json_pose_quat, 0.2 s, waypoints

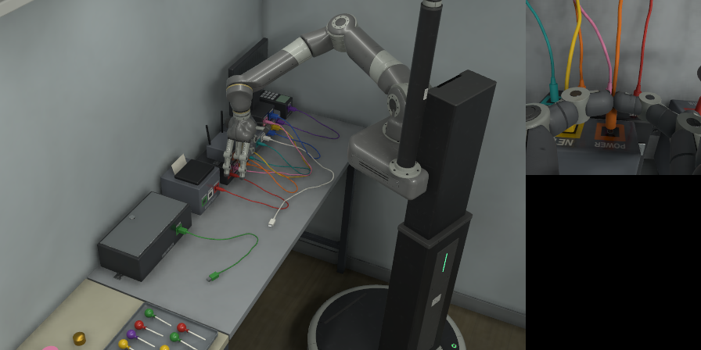R 569 214 99, -7 -4 -100, -41 91 -1, 0, tips 0 -12 158, 30 97 175, 0 9 160, -30 97 175. Base. Camera -971 1521 1523, 60 -54 -60, -66 -75 1
{"arm": {"position": [0.569, 0.214, 0.099], "rotation": [0.038, 0.211, -0.977, 0.011], "gripper": 0.000, "thumb": [0.000, -0.012, 0.158], "index": [0.030, 0.097, 0.175], "middle": [0.000, 0.009, 0.160], "ring": [-0.030, 0.097, 0.175]}, "base": [0.000, 0.000, 0.000]}

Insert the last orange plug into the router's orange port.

{"arm": {"position": [0.573, 0.217, 0.101], "rotation": [-0.017, 0.211, -0.977, -0.002], "thumb": [0.000, -0.009, 0.156], "index": [0.030, 0.101, 0.173], "middle": [0.000, 0.005, 0.157], "ring": [-0.030, 0.101, 0.173]}}
